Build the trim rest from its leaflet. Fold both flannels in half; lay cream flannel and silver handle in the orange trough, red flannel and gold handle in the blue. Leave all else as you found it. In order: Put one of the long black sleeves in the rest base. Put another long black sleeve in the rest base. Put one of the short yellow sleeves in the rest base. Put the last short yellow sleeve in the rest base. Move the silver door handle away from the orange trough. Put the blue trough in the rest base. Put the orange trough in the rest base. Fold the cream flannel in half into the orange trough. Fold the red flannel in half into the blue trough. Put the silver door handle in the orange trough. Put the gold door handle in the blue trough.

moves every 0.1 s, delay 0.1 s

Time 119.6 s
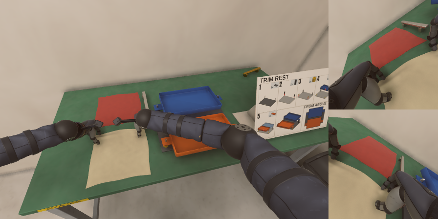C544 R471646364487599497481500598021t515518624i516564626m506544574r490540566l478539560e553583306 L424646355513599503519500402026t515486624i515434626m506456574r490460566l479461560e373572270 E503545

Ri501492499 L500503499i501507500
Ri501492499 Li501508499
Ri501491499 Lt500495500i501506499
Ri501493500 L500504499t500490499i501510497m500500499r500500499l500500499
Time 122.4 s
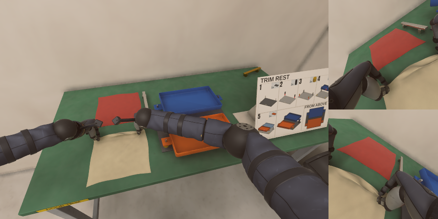C544 R471644363488599498481500598000t515528624i518543623m506545563r490543556l478542551e554582306 L424644354512599503519500402000t515470624i518456623m506455562r490457556l478458551e373571269 E503545

R500483495 L502482496
R500486496 L502486497
R500493499
Rt502518495
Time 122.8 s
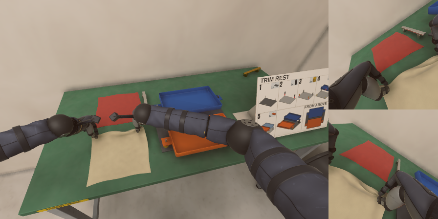C544 R471636361487599498481500598000t515529624i518543623m506545563r490543556l478542551e556580307 L425637352512599503519500402000t515470624i518456623m506455562r490457556l478458551e371568268 E503545

L500500500
hold
hold
hold
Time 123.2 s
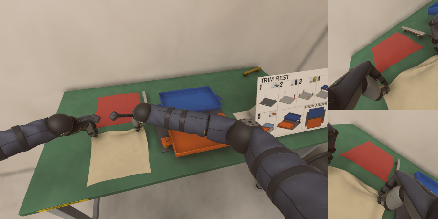C544 R471636361487599498481500598000t515529624i518543623m506545563r490543556l478542551e556580307 L425636352512599503519500402000t515470624i518456623m506455562r490457556l478458551e371568267 E503545

hold
hold
hold
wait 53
R500489500 L500489500
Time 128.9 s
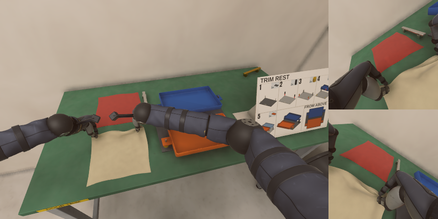C544 R471636361487599498481500598000t515529624i518543623m506545563r490543556l478542551e556580307 L425636352512599503519500402000t515470624i518456623m506455562r490457556l478458551e371568268 E503545

R500477500e503487505 L500477500
R500466499e504481507 L500466500
R501459499e503479507 L501460499
R500453500e503478506 L501453499
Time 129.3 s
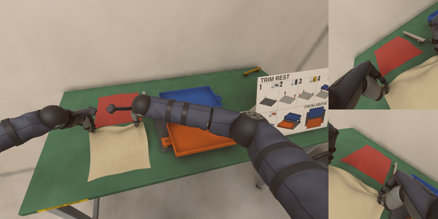C544 R471625361487599498481500598000t515529624i518543623m506545563r490543556l478542551e558575309 L425625352512599503519501402000t515470624i518456623m506455562r490457556l478458551e370565267 E503545

R500449500e502475506 L500449499
R500447500e500472506 L500448500
R501447500e499472505 L501448500499500500500
R505448500e502472504 L505448500
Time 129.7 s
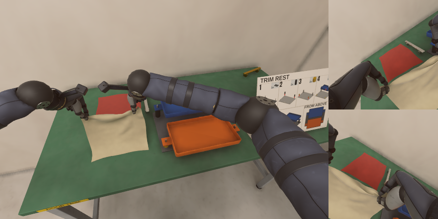C544 R471602361487599498481500598000t515529624i518543623m506545563r490543556l478542551e559564311 L425603352512599503519500402000t515469624i518456623m506455562r490457556l478458551e369559266 E503545

R511450501 L512450501
R524457503 L524456502
R535465504 L535464503
R545476504 L545476504e523496540
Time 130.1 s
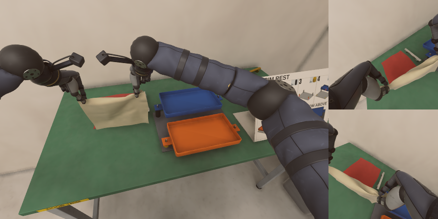C544 R478582362488599498481500598000t515529624i518543623m506545563r490543556l478542551e563553313 L433582353512599502519500402000t515469624i518456623m506455562r490457556l478458551e372556273 E503545

R551487505500499500500 L551487505e526497541
R552495505 L553495505500499500500
R552499505e543502488 L553499504
R552500505 L552500504
